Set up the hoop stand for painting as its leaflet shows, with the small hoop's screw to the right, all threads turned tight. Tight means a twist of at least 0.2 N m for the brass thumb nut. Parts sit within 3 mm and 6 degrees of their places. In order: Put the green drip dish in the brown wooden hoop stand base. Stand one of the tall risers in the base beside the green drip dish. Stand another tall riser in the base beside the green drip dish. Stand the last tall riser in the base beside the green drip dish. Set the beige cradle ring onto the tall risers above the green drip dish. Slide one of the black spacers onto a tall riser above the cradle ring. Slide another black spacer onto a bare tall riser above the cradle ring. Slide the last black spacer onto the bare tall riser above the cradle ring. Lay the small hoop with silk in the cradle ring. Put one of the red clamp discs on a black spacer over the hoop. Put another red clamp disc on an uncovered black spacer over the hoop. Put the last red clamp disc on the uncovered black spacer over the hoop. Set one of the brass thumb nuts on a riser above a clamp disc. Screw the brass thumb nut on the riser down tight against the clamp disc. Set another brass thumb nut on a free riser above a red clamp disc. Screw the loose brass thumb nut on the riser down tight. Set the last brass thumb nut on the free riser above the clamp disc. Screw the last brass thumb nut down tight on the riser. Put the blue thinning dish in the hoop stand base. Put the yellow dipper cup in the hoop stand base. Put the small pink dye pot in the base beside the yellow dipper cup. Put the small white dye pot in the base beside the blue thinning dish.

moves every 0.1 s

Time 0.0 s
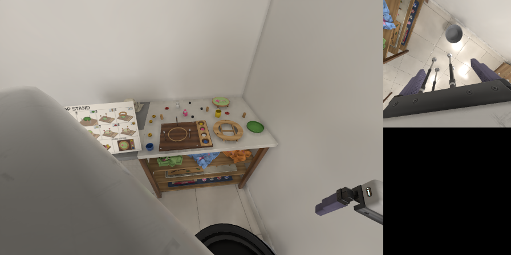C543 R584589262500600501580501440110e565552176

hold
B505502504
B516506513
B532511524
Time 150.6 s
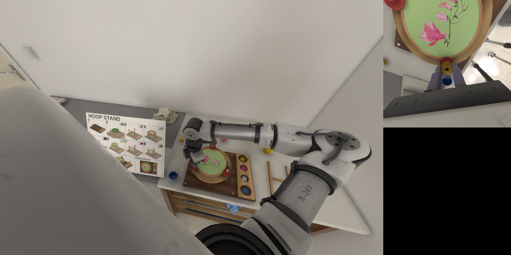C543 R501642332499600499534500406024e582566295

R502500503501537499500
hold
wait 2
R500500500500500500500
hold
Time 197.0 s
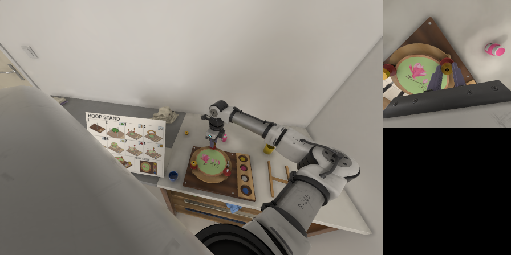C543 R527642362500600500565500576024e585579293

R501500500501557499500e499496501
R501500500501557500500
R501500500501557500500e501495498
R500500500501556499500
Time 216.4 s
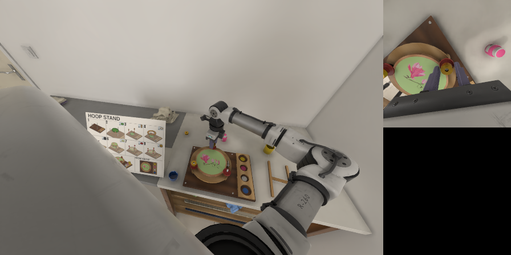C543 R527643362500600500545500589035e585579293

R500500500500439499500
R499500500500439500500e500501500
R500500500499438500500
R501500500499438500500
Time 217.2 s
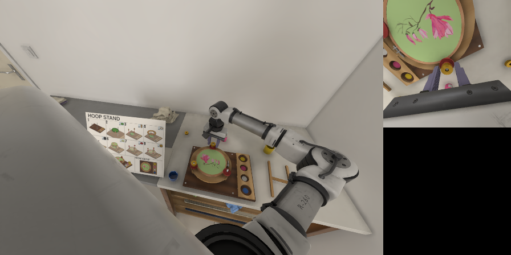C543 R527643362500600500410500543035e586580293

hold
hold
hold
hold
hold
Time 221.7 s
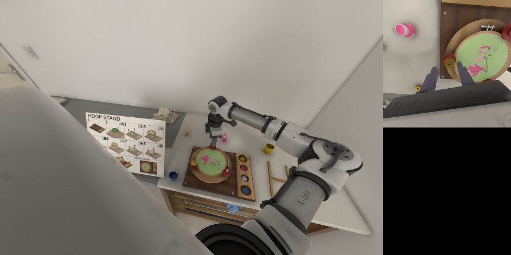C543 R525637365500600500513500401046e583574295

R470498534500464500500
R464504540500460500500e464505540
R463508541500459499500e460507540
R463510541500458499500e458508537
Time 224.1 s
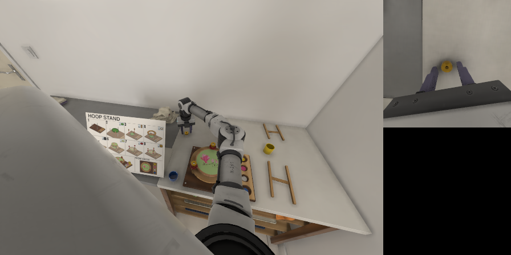C543 R488664405500600500598500519046e535592328

R499509500
hold
R500501500
hold
hold
R500500500
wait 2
R500500500500500500460
R500500500500500500460
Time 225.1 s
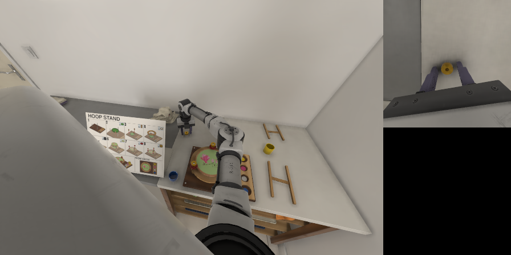C543 R488665405500600500598500519046e535593328

R500500500500500500460
hold
R500500500500500500460
R500500500500500500472
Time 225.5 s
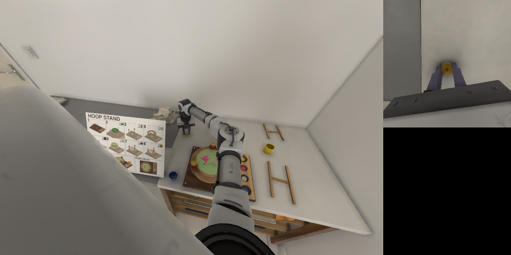C543 R488665405500600500598500519024e535593328

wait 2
R500495500500499500500e500495501
R500487500500498500500e501490501
R502477497500492500500e507485500
R504469492499482500500
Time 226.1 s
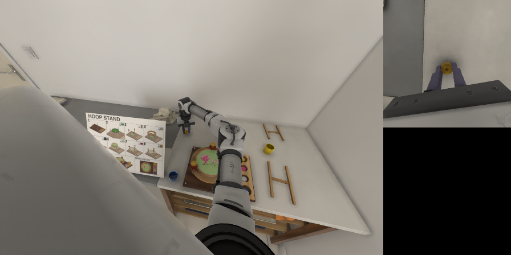C543 R488661405500600500597500523024e536590328

R510465484499473500500
R516465475499468500500
R522471465499465500500
R525475459499462500500e547482476
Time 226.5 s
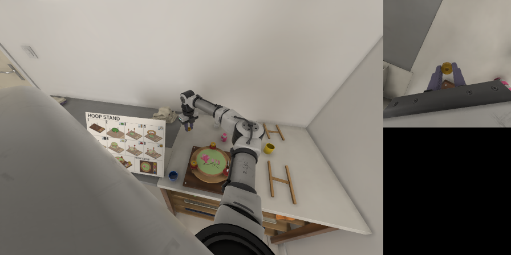C543 R494647396500600500579500561024e549583324

R527479455499460500500
R529482454499460499500
R530486453499460500500
R530489452498460500500e541492464
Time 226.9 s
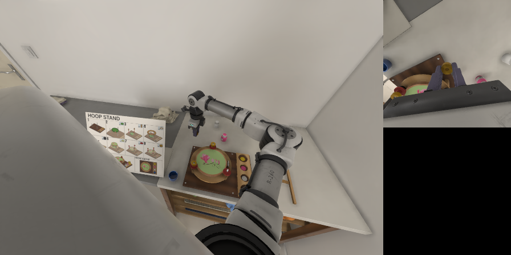C543 R506639378500600501535499594024e568578312

R530490451498460500500e539491461
R530491451499460499500
R530491451499460500500
R530491452498460500500
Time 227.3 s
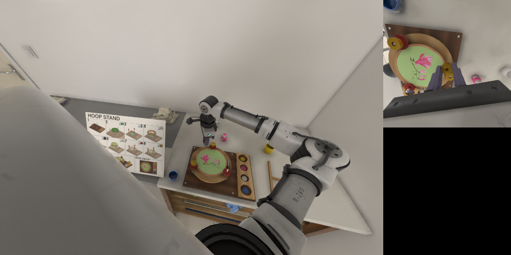C543 R518635358500600501480499598024e583576295

R530491452498460500500e529499453
R530492451499460500500e526499450
R530493451499460500500e525500445
R530496452499460500500e521504444
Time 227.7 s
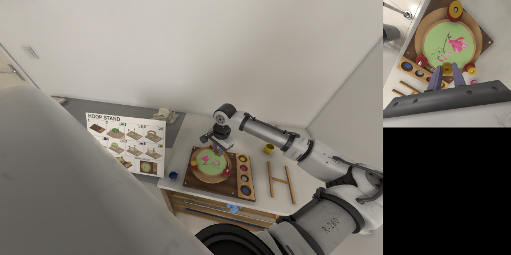C543 R530632339500600500431500572024e595577275

R527501457499464500500e515505449
R521509465499470500500
R513514478499478500500
R506515490499488500500
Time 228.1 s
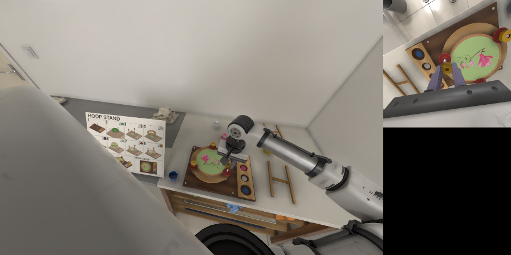C543 R539634325500600500407500536024e600580257

R502512498499495500500
R500506500
hold
hold
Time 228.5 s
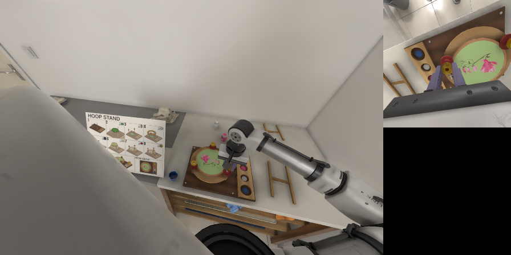C543 R540637324500600500405500532024e600582257

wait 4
R501501501
R501502502
R501503502
R500504501
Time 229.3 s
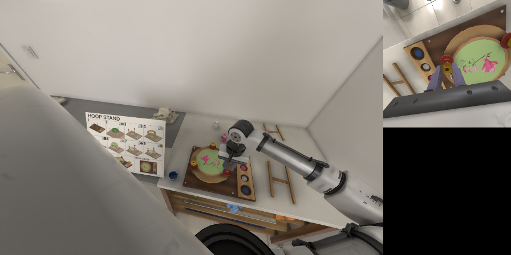C543 R540638325500600500405500532024e600582257

R500505500
R500505500
R500505500
R500505500
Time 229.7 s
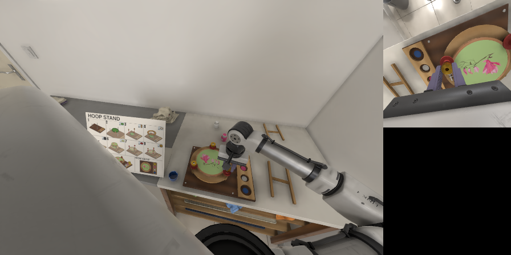C543 R540640325500600500405500532024e600583257

R500499500
hold
hold
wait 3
R500498500
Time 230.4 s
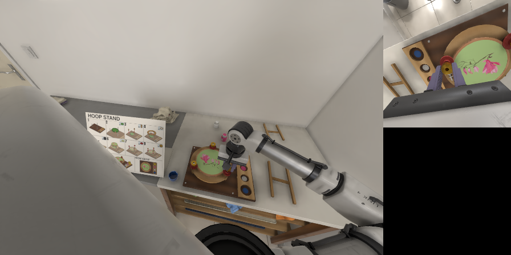C543 R540640325500600500405500532024e600583257

R500495501
hold
R500498500
hold
hold
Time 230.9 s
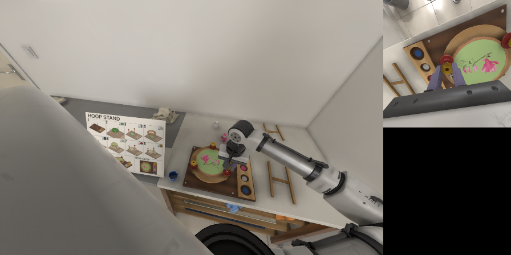C543 R540638325500600500405500532024e600582257

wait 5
R500502500
R500504500
R500506500
R500506500
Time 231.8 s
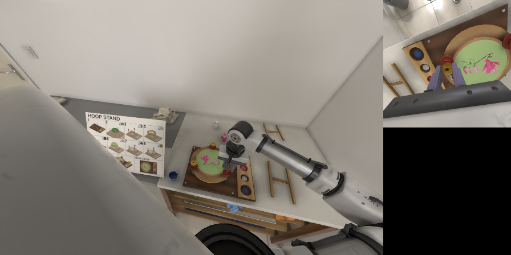C543 R540640325500600500405500532024e600583257

R500506500
R500498500
hold
hold
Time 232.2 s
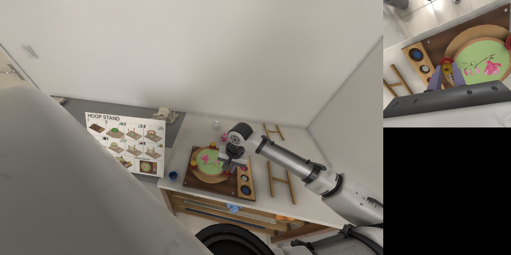C543 R540641324500600499405500532024e600584256

hold
hold
hold
R500497500
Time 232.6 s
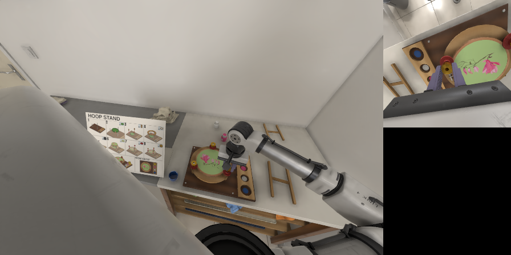C543 R540640325500600500405500532024e600583257

R500494499
R500494499
hold
hold
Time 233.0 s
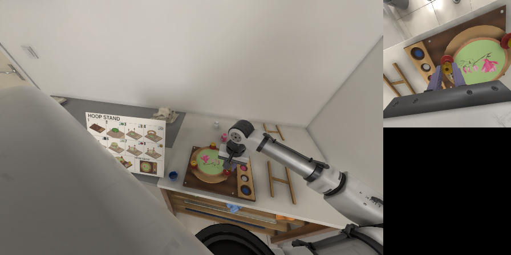C543 R540638325500600500405500532024e600583257

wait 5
R500501501
R500503501
R500505501
R500505500
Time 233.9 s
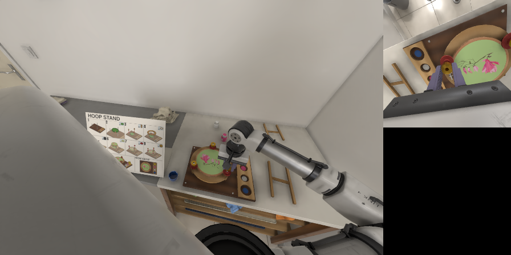C543 R540639325500600500405500532024e600583257

R500506500
R500506500
R500506500
R500504501
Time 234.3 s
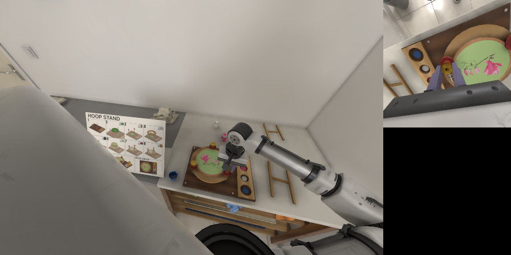C543 R540641325500600499405500532024e600585257

R500500500
hold
hold
hold
hold
